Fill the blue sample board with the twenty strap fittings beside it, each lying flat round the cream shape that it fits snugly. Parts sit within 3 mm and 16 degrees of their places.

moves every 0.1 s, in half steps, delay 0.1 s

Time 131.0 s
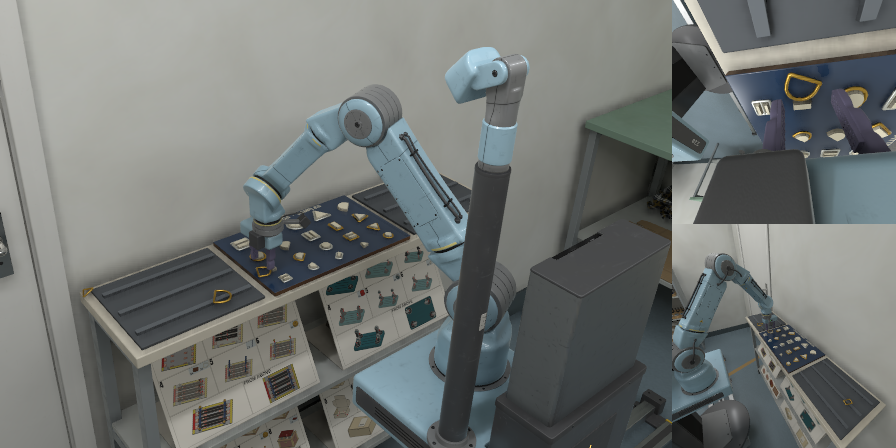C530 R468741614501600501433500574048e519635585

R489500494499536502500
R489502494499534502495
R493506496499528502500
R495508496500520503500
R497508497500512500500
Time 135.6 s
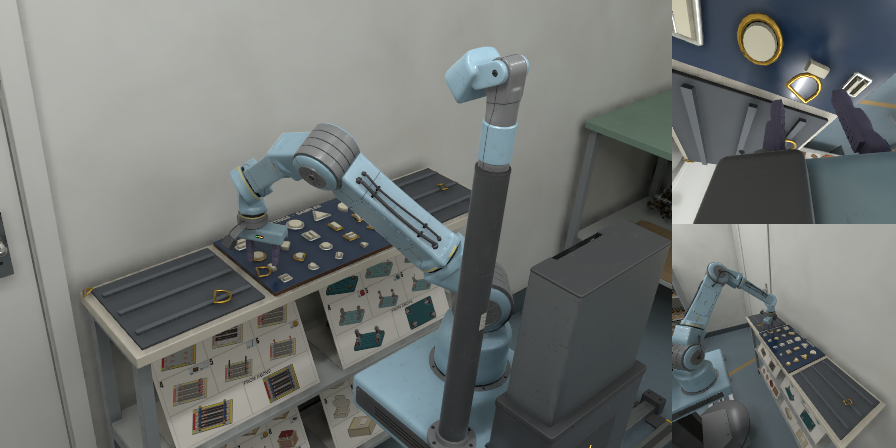C530 R458741620499600500595501470048e499647564

R502502507500536500500
R503504505500532500500
R503506505498528499500
R502508504500522500500
R502508504500512500500
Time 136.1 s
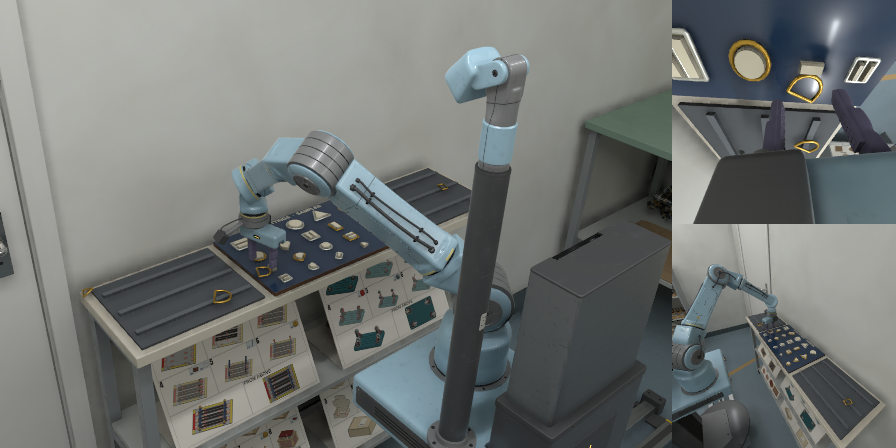C530 R459742622500600500582500442048e497650562

hold
hold
hold
hold
R500510497
R500518497501498498500
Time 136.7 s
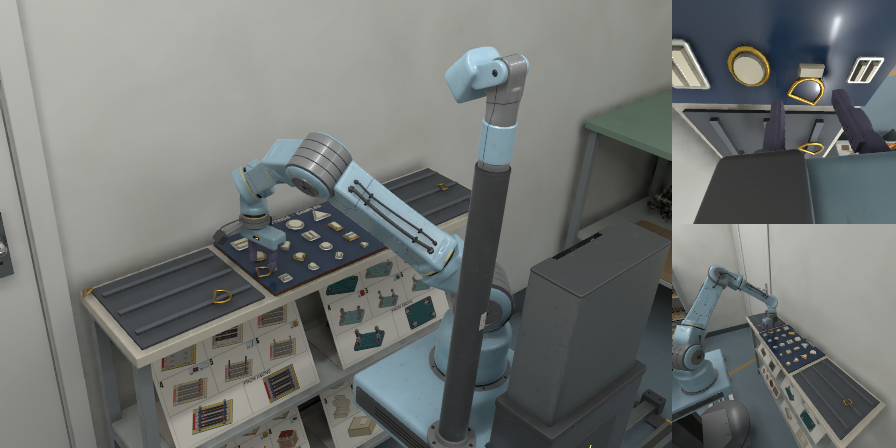C530 R459743622499600500580501440048e496651562

R500520497
R498516499
R500512500
R500510500
R501504498
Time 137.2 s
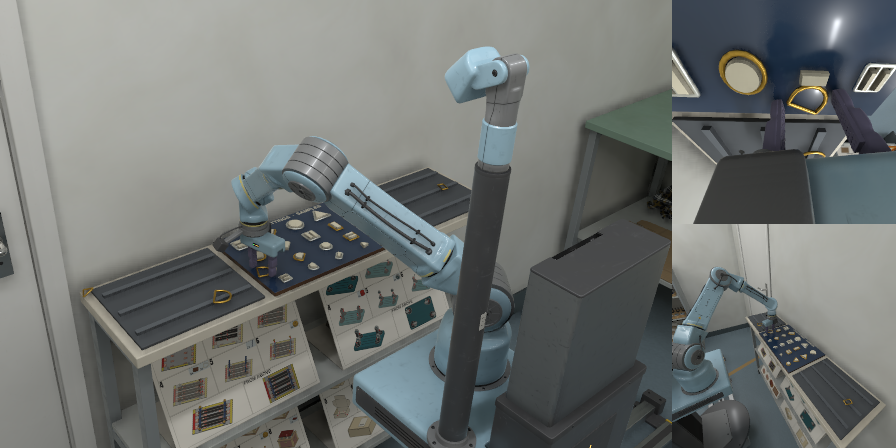C530 R459747622500600501580500440048e494653563

R503502497
hold
hold
R500500500500500500483
hold
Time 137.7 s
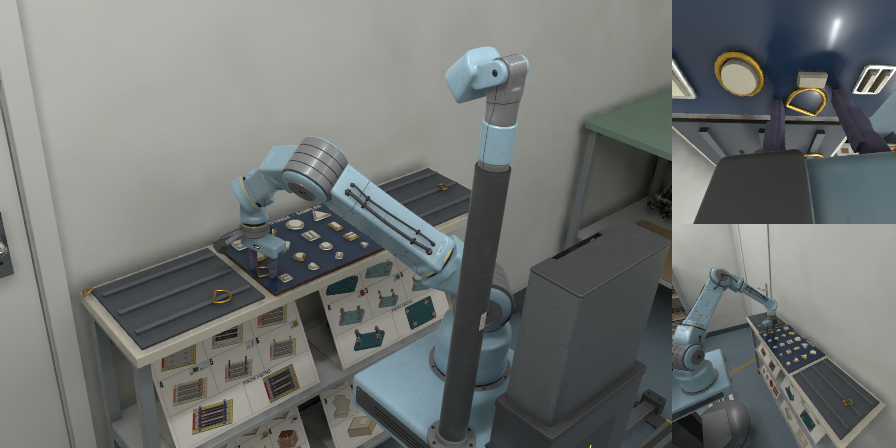C530 R459748621500600501580500440048e494653562

hold
hold
R500498500
R500492500
R500482500
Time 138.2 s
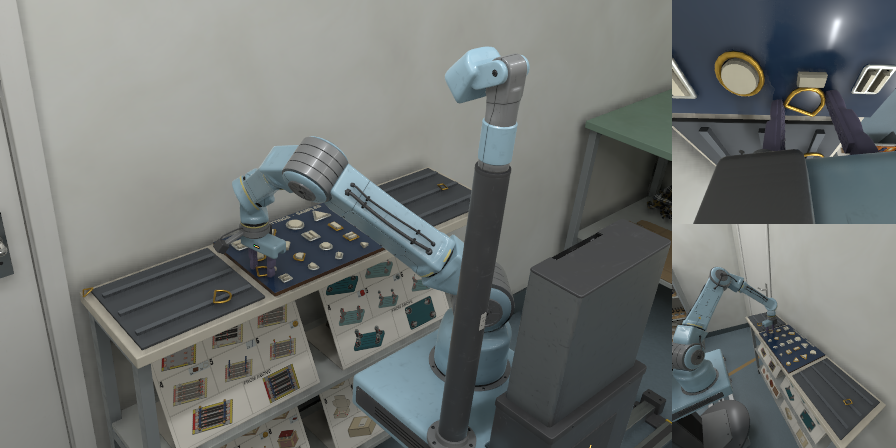C530 R459747621500600501580500440042e494653562

R500472500500498500500
R500466503500494500500
R500468503500488500500
R502476504500480500500
R501488506500472500500
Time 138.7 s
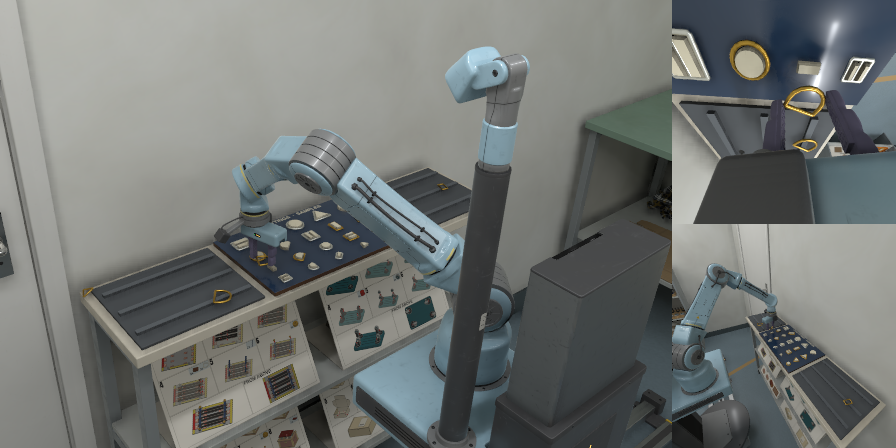C530 R460740622500600501584500446042e497649562

R502496507500466500500e507494511
R502500507500462500500
R503500505500462500500
R505500507500462500500
R505500504500462500500
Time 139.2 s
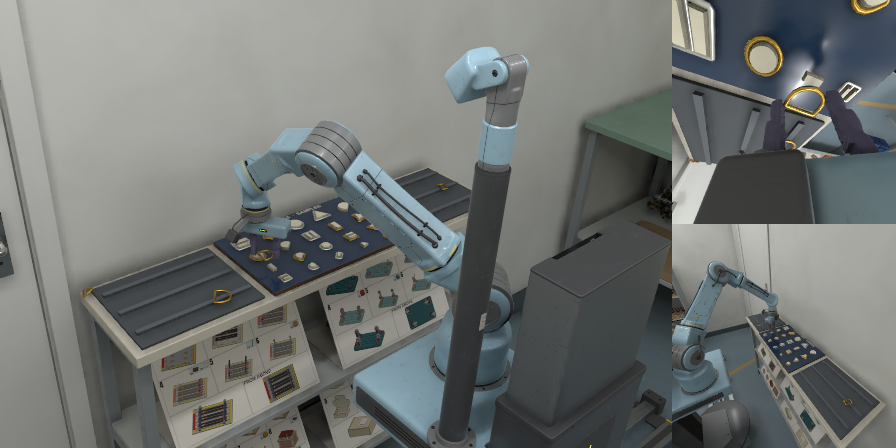C530 R460739624500600501597500476042e500647566

R505500507501462498500
R505500507501464498500
R505500507498464499500
R506500505500462500500
R508500506500462500500
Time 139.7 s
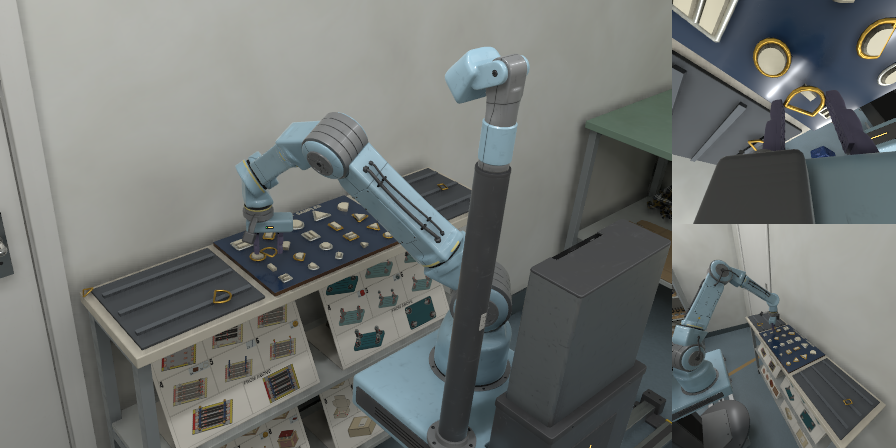C530 R461739625501600501600499509042e503644570

R509500505500462500500
R508500506500464500500
R508498506500464500500
R508500506500462500500
R509500508500462500500
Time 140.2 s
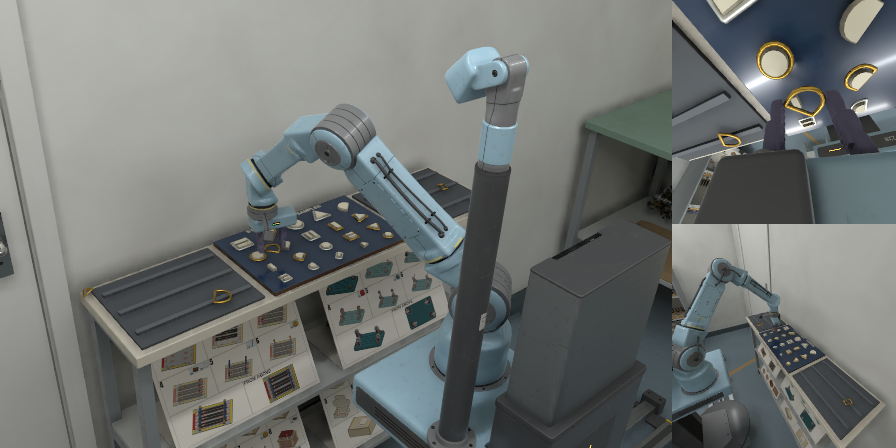C530 R464739627500600501589499546042e506642575

R511500506500462500500
R511500506500462500500
R509500508500464500500
R511500509500464500500e508496512
R511500509500462500500
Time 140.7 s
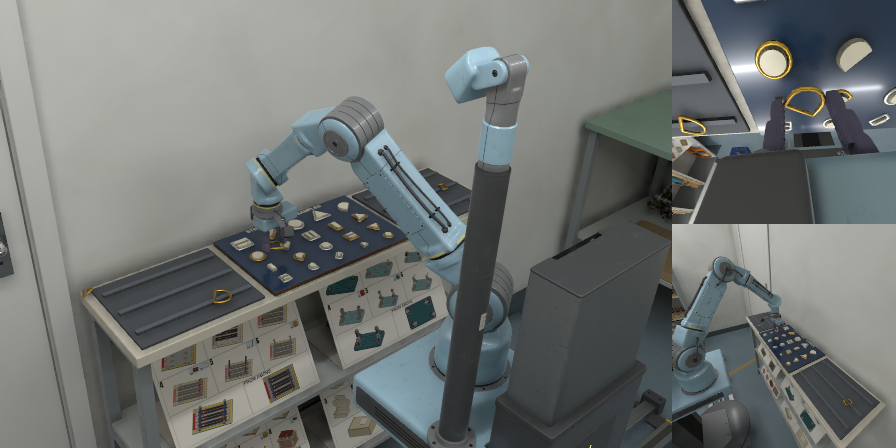C530 R466739629500600501567499574042e510640580

R511500509500462500500
R512500510500462500500
R512500510500462500500
R512498510500464500500
R512500510500464500500
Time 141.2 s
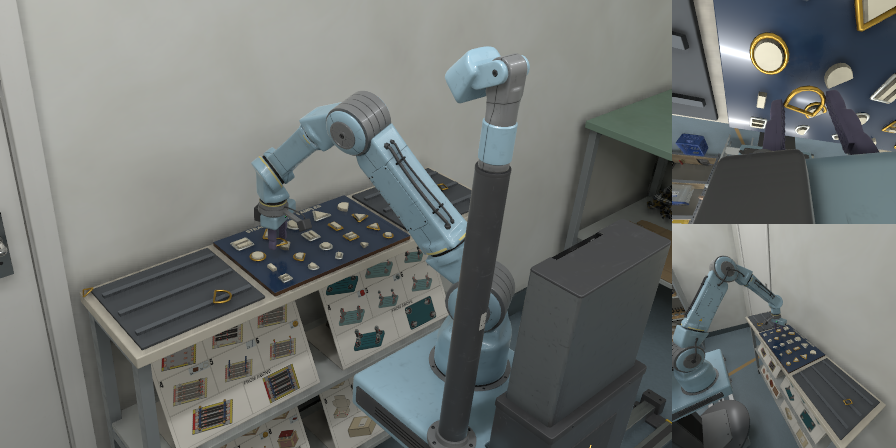C530 R469739632500600501536499593042e514639584

R512500510500462500500
R512500510500462500500
R514500511500462500500
R513500513500464500500
R513500513500464500500
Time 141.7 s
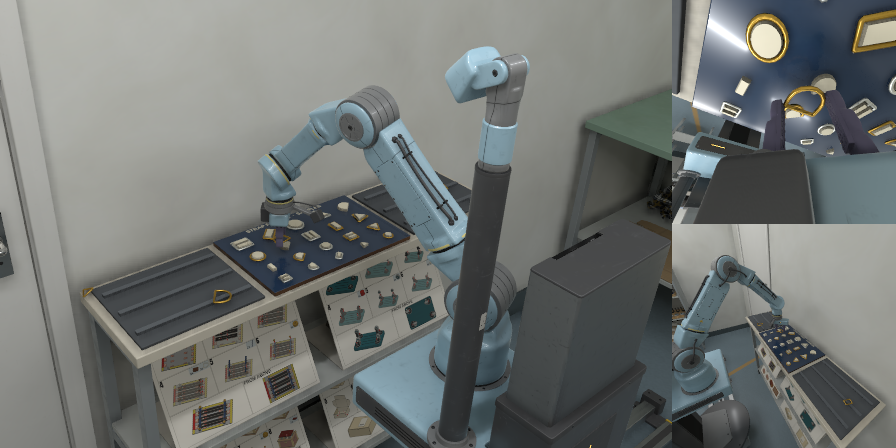C530 R473739635500600501501499600042e518637589

R513500513500464500500
R513500513500462500500
R511500515500462500500
R511504515500464500500
R511510515500466500500
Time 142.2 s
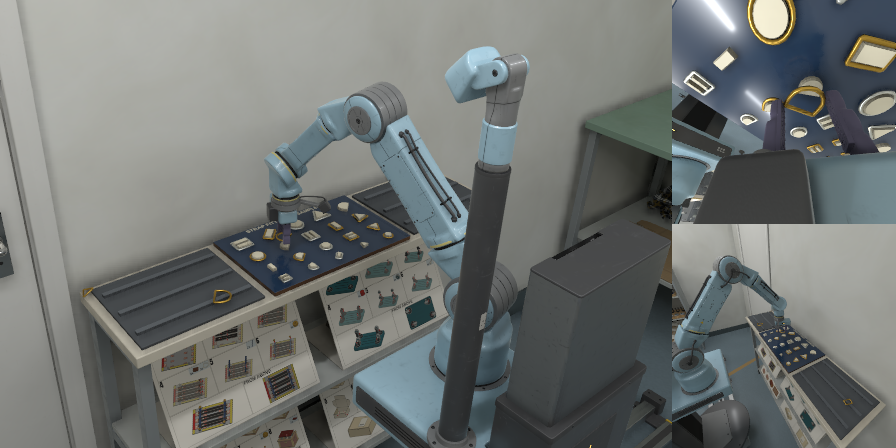C530 R476739638500600501466499594042e522637594

R510518513500472500500
R506520508500480500500
R503518505500488500500
R502512501500494500500
R502506501
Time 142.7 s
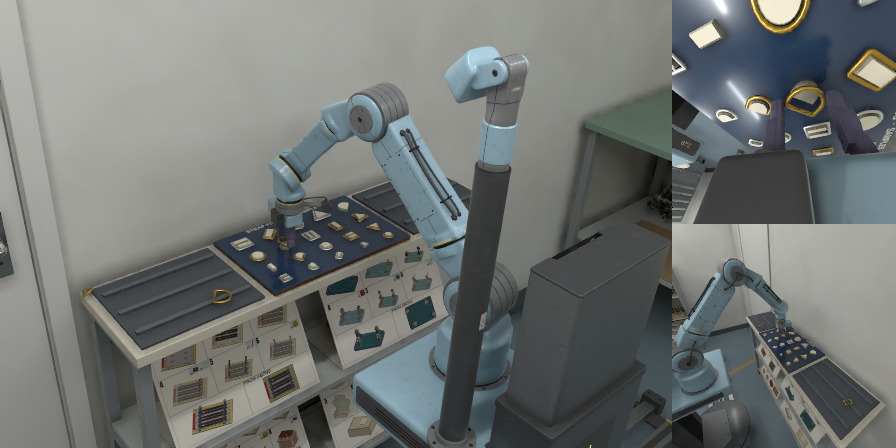C530 R478743641500600501448499586042e523639599

hold
hold
hold
R499504502500498500500
R499508504
R499510504
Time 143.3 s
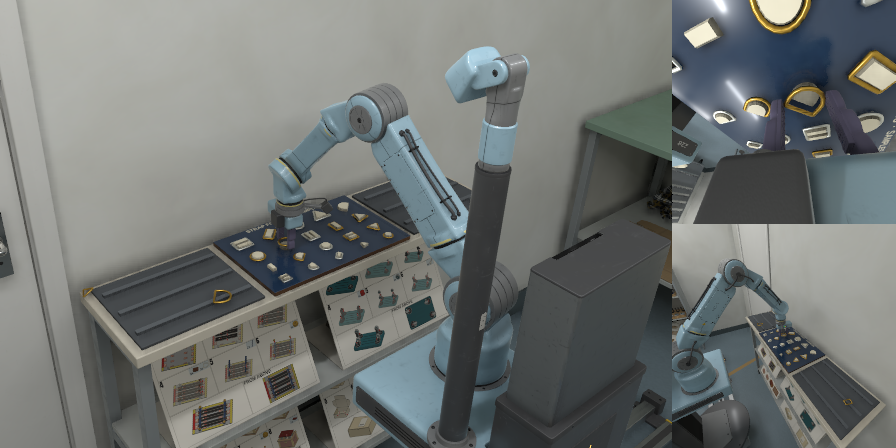C530 R478744641500600501447499585042e523639599

R499510502
R500510500e490506497
R500510500e491506495
R500506500e496504499
R500504500e499502502
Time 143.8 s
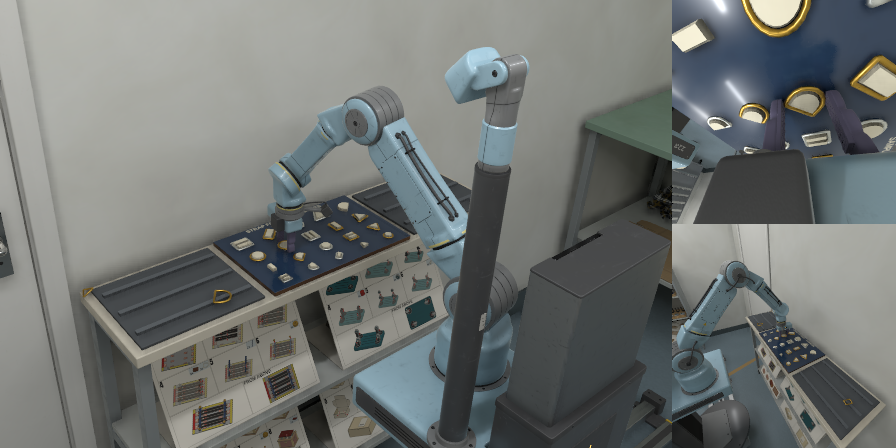C530 R478747642500600501447499585042e521641600

R500502500
hold
hold
R500500500500500500510
R500500500500500500506
hold
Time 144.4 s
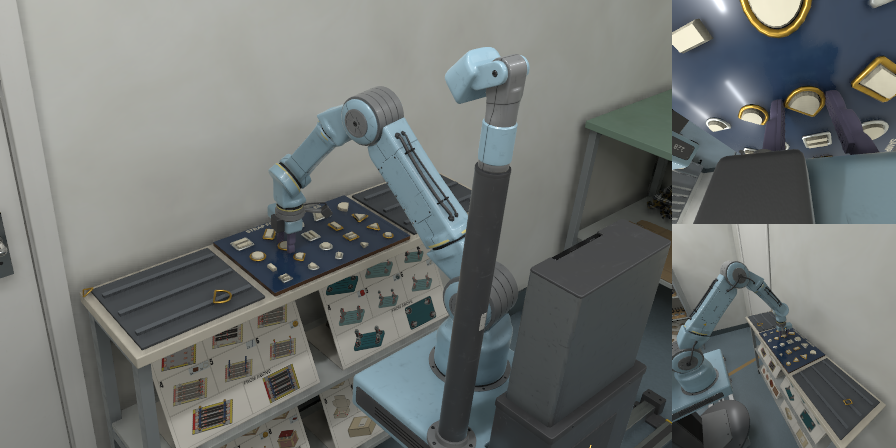C530 R478747642500600501447499585042e521641600

hold
R500498500
R501490498
R503480497
R506470502
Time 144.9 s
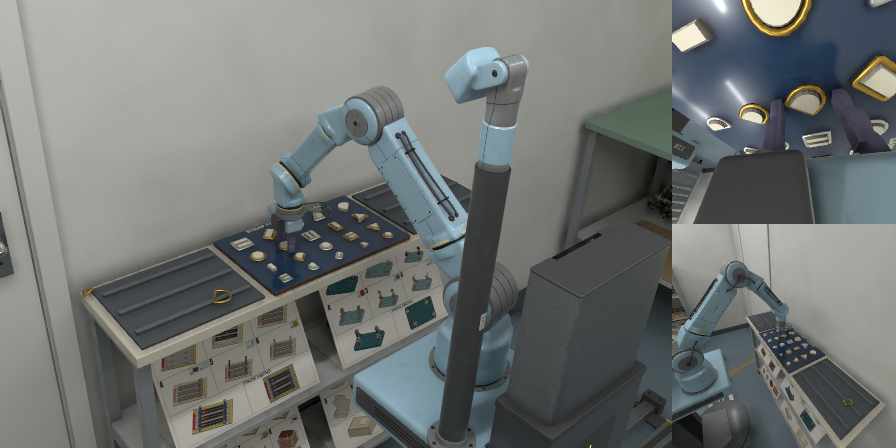C530 R478747642500600501447499585048e522641599

R512464510500500500491
R529466524500502500500
R548472537500504500500
R566486552500504500500
R578496562502504501500
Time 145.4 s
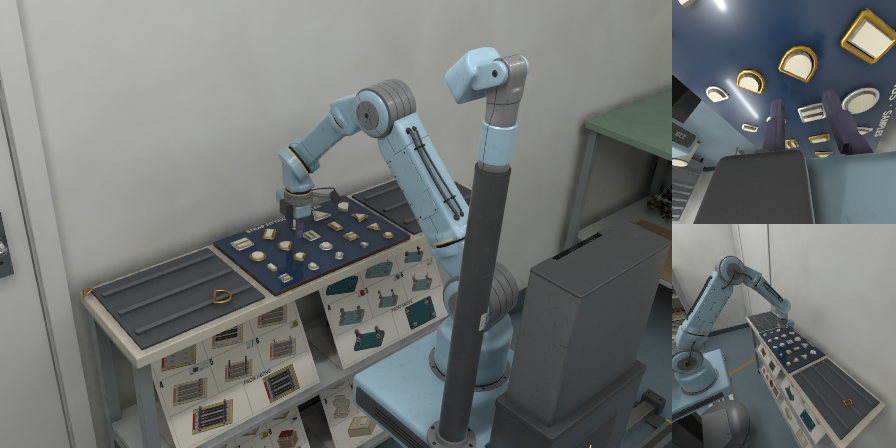C530 R485738646500600501448499585039e528636599

R585500567502506501500
R585500567502506501500
R586500568500506500500
R587500567500506500500
R587500567502506501500
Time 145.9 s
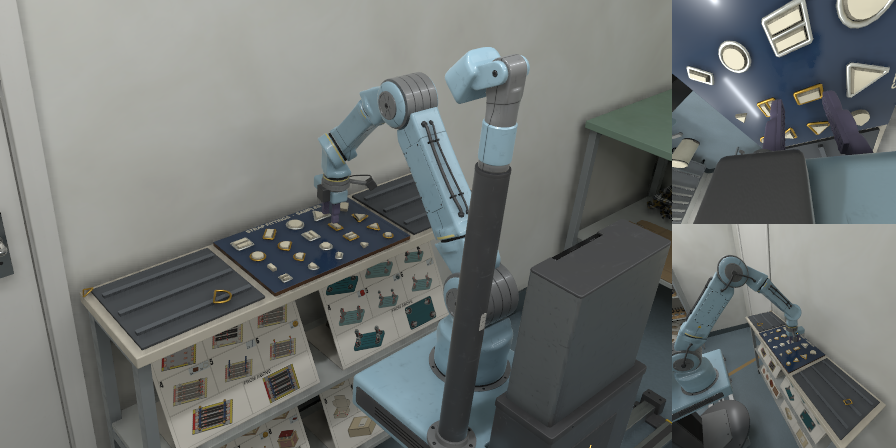C530 R507738664499600502452498588039e539636608

R585500567502506501500e535510534
R586502568502506501500
R585502567502506501500
R587500567502506501500
R586500568
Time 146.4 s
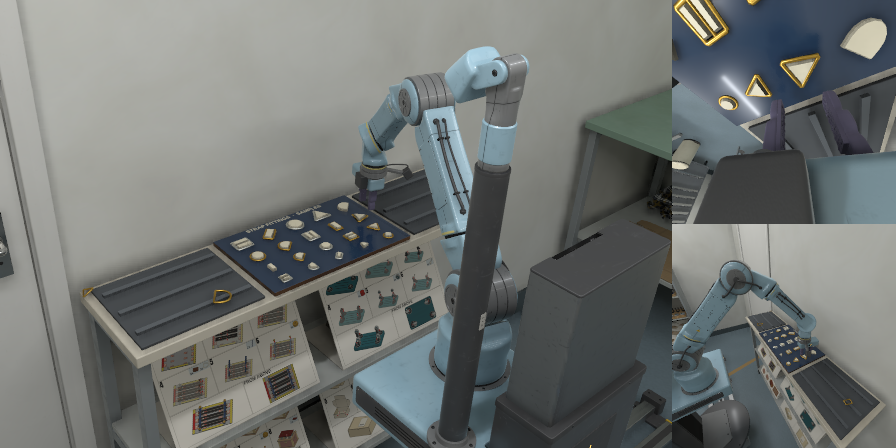C530 R531738682498600503457497590039e551639618

R585500567500504500500
R586502568502506501500
R586502568502506501500
R585500567503506500500
R586500568503506500500
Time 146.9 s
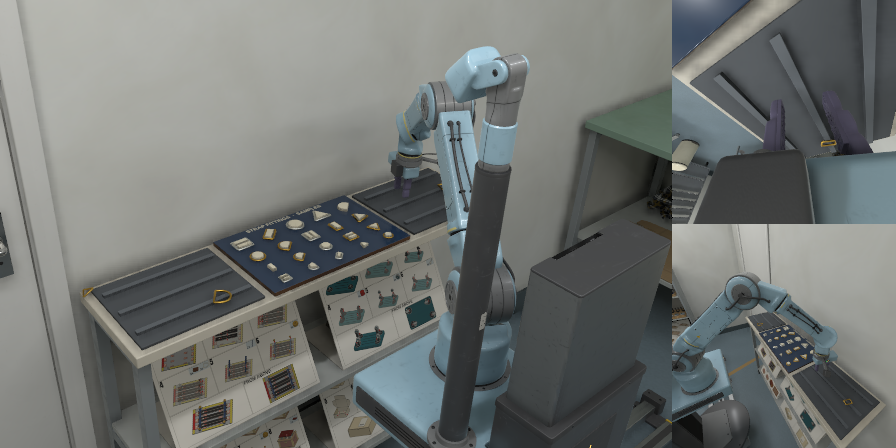C530 R554738701497600503462496592039e563647629

R585502567502506501500
R582506565502506501500e538556542
R578510562e537560541
R566512552500504500500
R549514538502504501500
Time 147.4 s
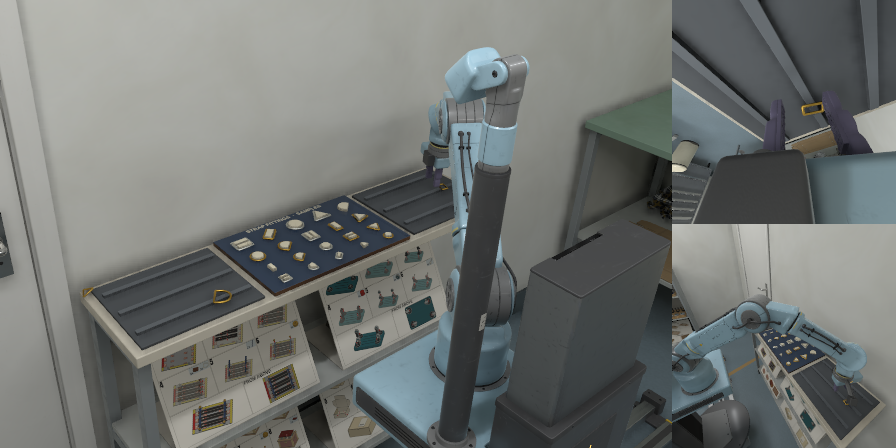C530 R575739717497600505467495594039e575660640

R526514522
R511510509
hold
hold
hold
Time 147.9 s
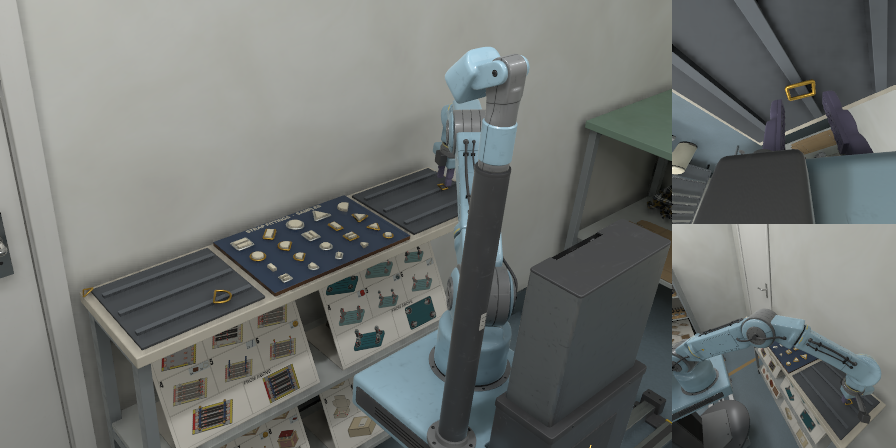C530 R584742724497600505468494595039e579668644

R500508503497498497500
R500516503494494495500
R500522503
R500518500497498497500
R500512500
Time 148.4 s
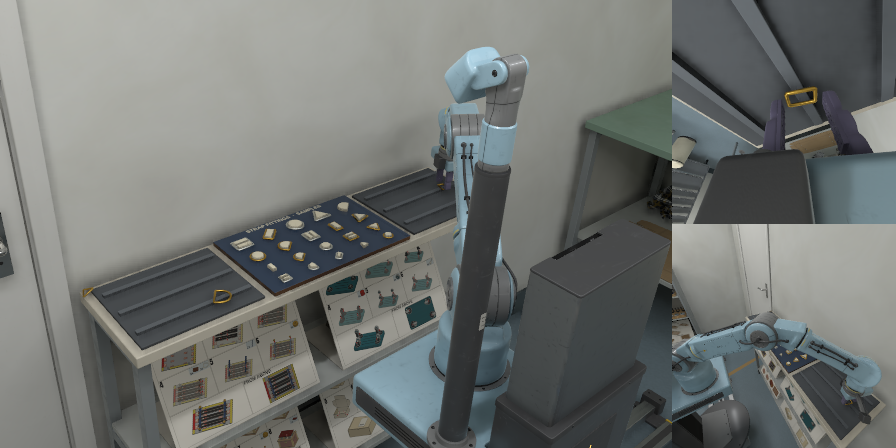C530 R584745725499600502466497594039e578671646

R499510502
hold
R500502503
R500500503500500500486
hold
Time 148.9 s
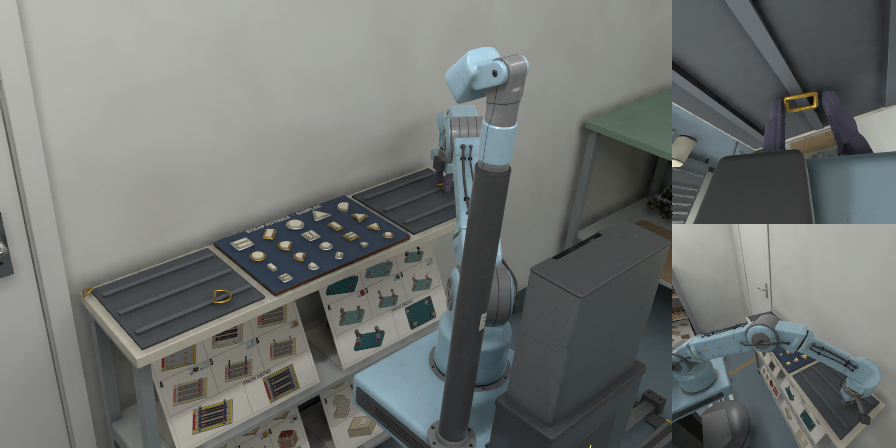C530 R584747725500600502465498594039e578673646

hold
hold
R500498500
R500492500
R498482499
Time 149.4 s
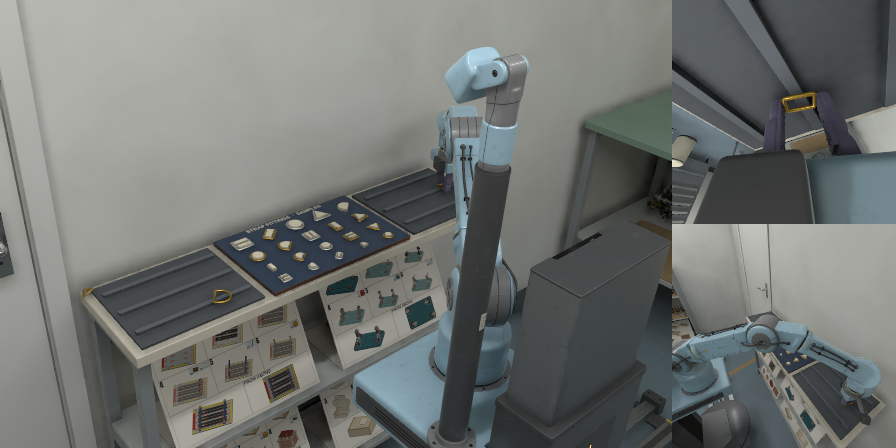C530 R584747725500600502465498594033e578673647

R495472496
R488466490500498500490
R472470474
R456474459500496500500
R439484442500494500500
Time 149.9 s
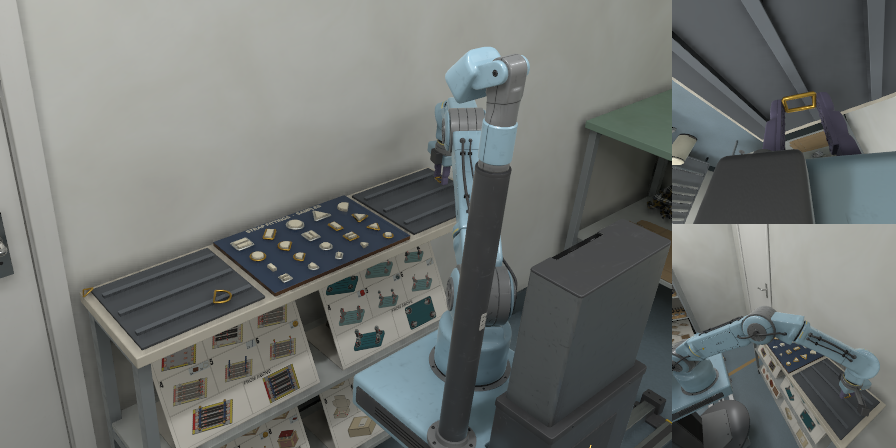C530 R580739721500600502464498593033e576667644

R428494433500494500500
R422500428497494500500
R423500426497494500500
R423500426500494500500e454450455
R423498426500494500500
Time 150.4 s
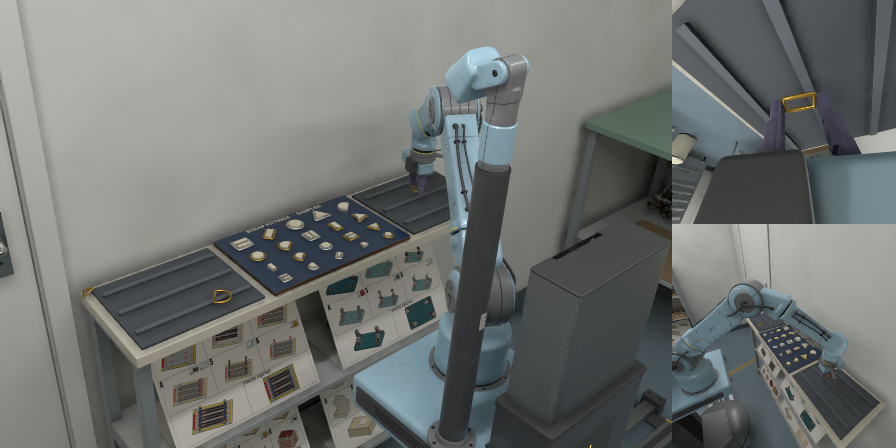C530 R560738703499600501459498591033e567650632

R422498428498494499500
R422500428498494499500
R420500427500494500500
R423498426500494500500
R423498426500494500500
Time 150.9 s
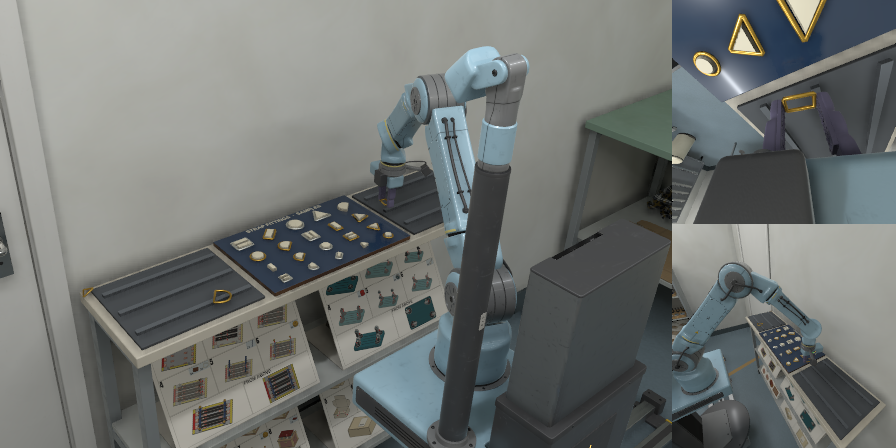C530 R539738683500600501454499589033e556639620

R425500428500492500500
R423500426498492499500
R420500427498494499500
R420500427500494500500
R422500425500494500500e460490457
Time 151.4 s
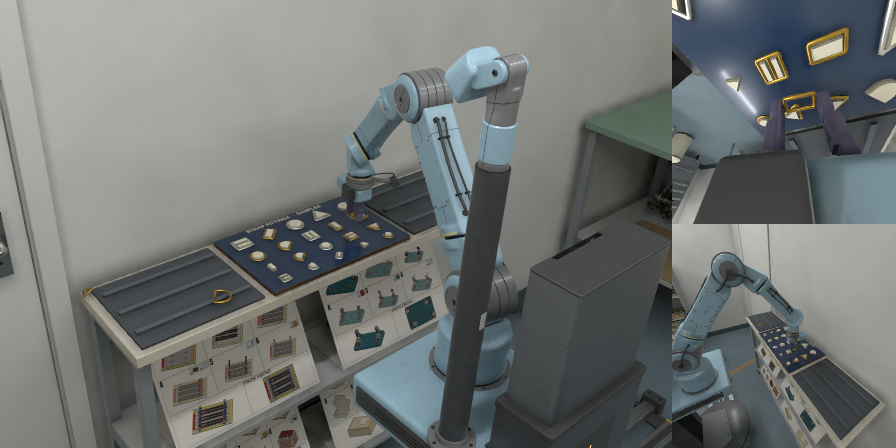C530 R520738665500600501448499586033e546633609

R425498428500494500500e460492457
R424500429500494500500
R423500426500492500500
R422500428498492499500
R420500427497494500500
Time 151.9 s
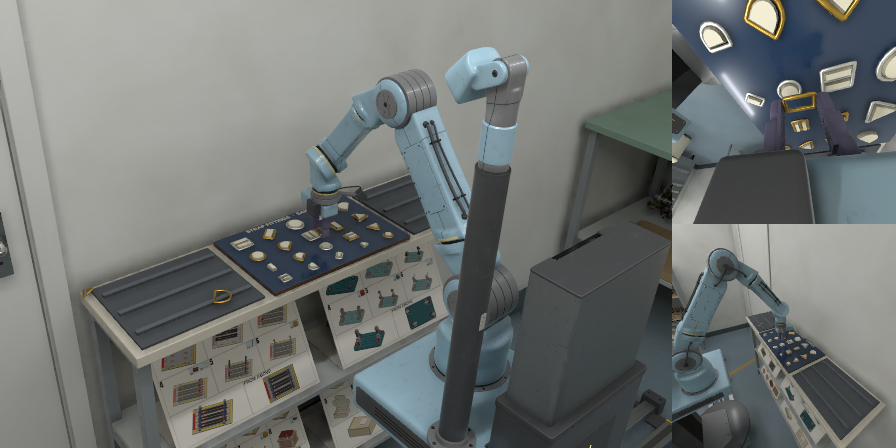C530 R497738643500600501443499582033e536631598

R422502428499494502500
R425506428500494500500
R429512432500494500500
R442520445500494500500
R459524461
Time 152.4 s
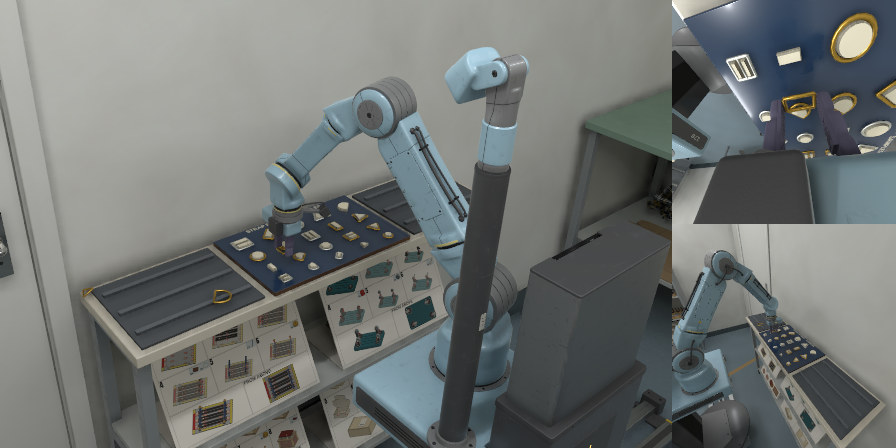C530 R478739625500600501438499579033e526633590

R475522477
R488516490
hold
hold
R500500500
hold
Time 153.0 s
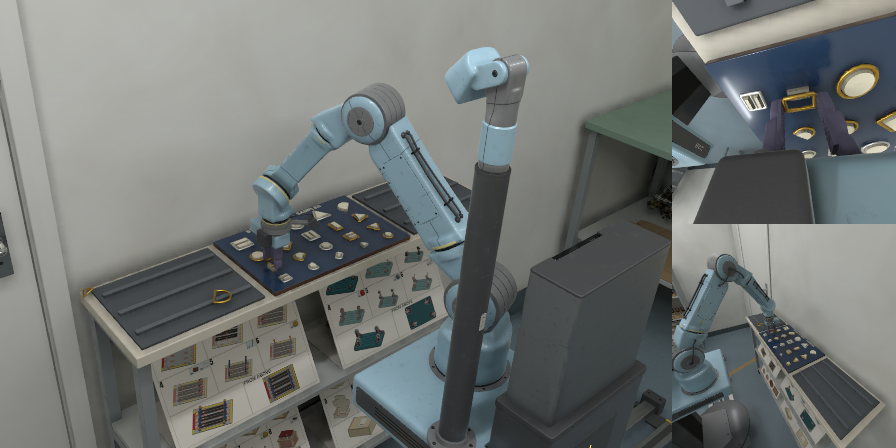C530 R472744619500600501437499578033e521635588

hold
R500504500500498500500
R502508501
R502510501
R500510500
R500510500
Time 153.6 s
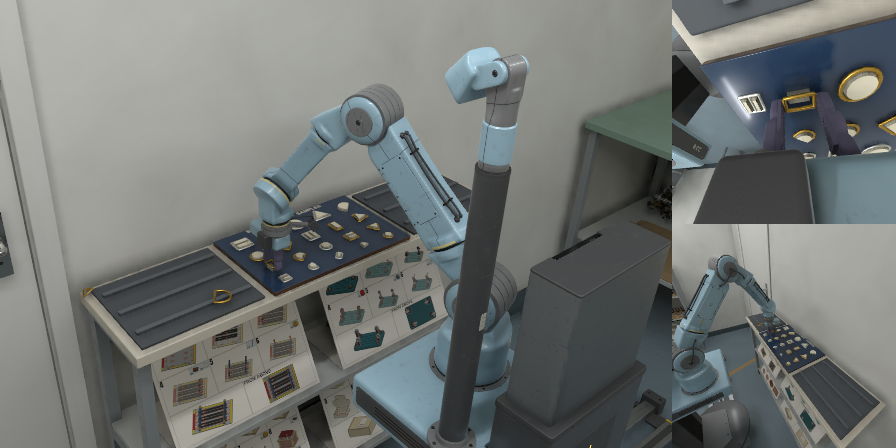C530 R472745619500600501437499577033e520636589

R500510500
R500508500
hold
R500502500
hold
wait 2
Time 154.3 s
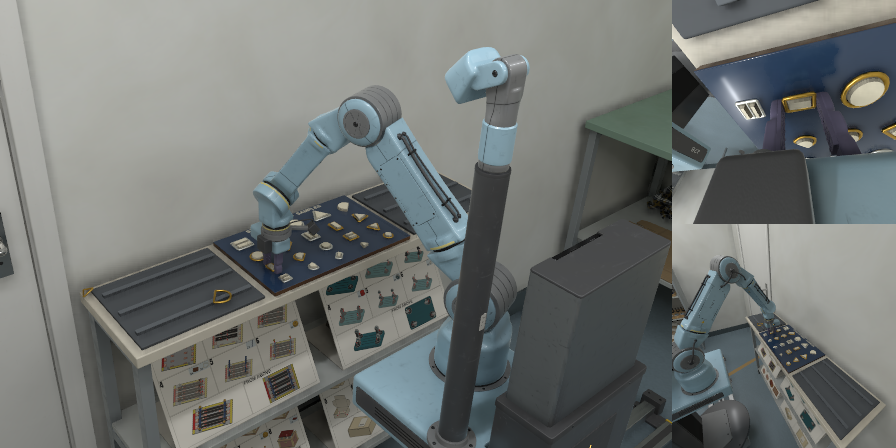C530 R472748619500600501437499577033e519637590

R500500500500500500510
R500500500500500500506
hold
hold
R500494500
R501486498
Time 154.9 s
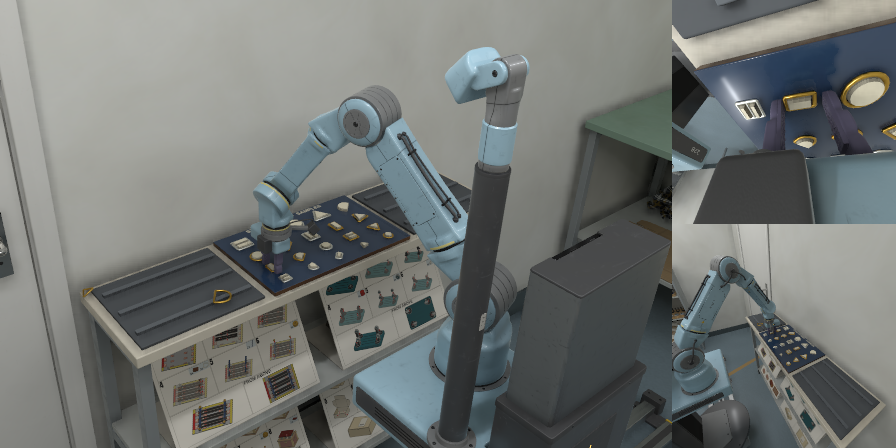C530 R472748619500600501437499577039e519637590

R501474496
R499466494500504500500e511484480
R495464493500510500507e508484478
R492470491500516500500e505488481
R487480487498524499500e498494480
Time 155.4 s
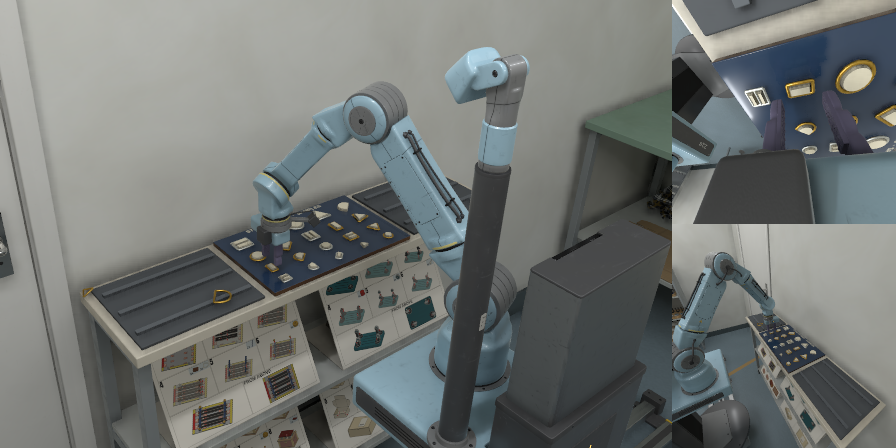C530 R471740618500600501439499580041e522634586

R484490482498532499500
R481498479500536500500
R480500481500536500500
R480500481497536500500
R480500481498538499500
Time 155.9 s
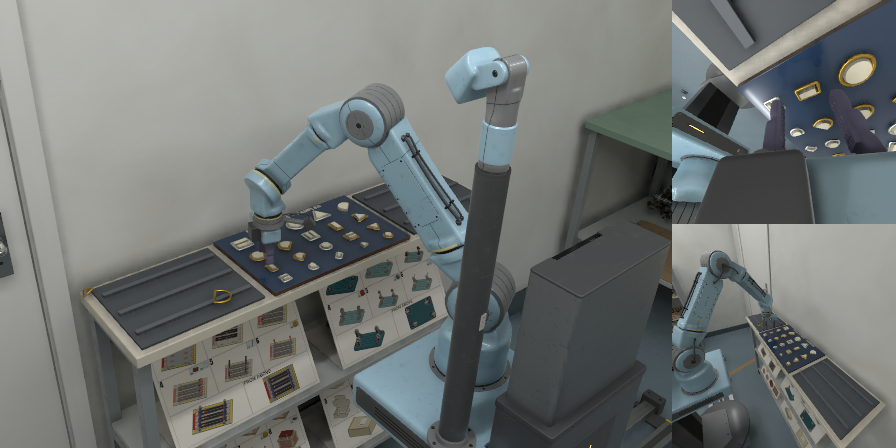C530 R467738613500600500465500594046e519634581

R481500479498538499500
R481500479500536500500
R480500481500538500500
R478500482498538499500
R478500482498536499500
